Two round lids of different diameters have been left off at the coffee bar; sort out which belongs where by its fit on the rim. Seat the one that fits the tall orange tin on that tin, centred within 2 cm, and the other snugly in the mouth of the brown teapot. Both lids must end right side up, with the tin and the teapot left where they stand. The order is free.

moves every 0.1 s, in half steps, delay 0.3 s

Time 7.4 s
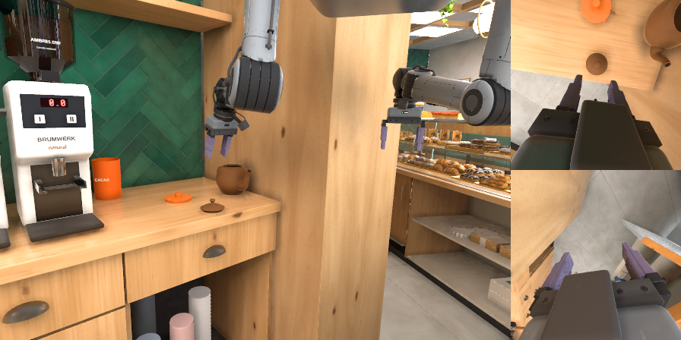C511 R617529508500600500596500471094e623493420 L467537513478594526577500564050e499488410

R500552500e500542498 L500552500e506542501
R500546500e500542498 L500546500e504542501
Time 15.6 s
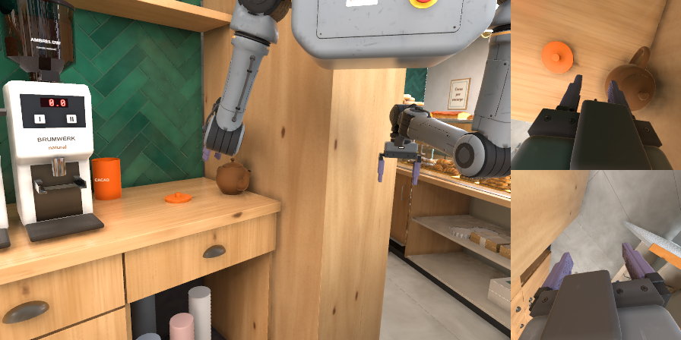C511 R618557508500600500596500471094e623521420 L454549564469591529569500572050e480516462

L443556446505488507500
L453556457505490505500
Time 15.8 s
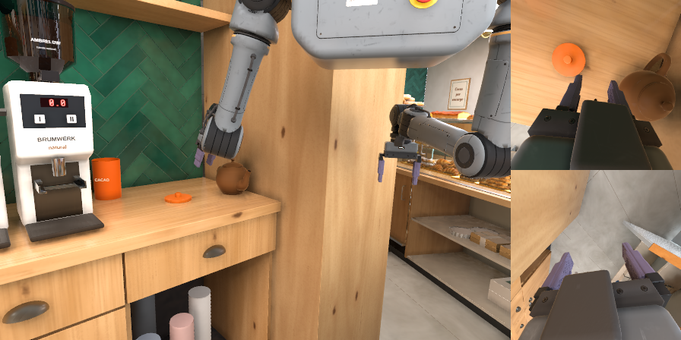C511 R618557508500600500596500471094e623521420 L447554557466589529565500576050e479517455

L465550471503494504500
L483532484
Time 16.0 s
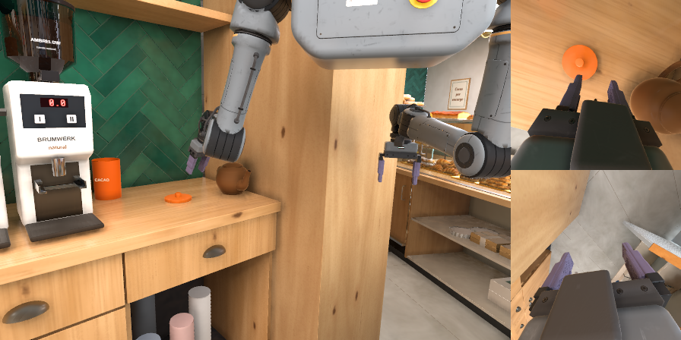C511 R618557508500600500596500471094e623521420 L440560551463588529562500578050e480519449

hold
hold
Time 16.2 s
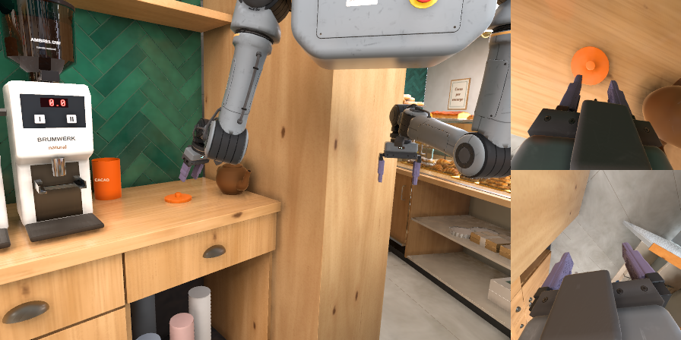C511 R617557508500600500596500471094e623521420 L436566547460587529559500581050e482519445

hold
hold
